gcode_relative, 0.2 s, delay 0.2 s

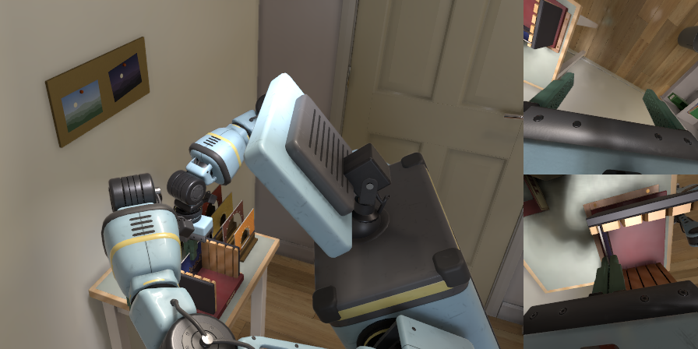R 503 -228 913, 0 0 -100, -95 30 0, 0. L 523 66 1091, 0 0 -100, 0 100 0, 110. Base. Camera 267 721 1770, 5 -84 -53, -100 -8 3

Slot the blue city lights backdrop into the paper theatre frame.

T1 G91 G1 X0.0 Y0.0 Z0.6 A0.0 B0.0 C0.0 S0.0
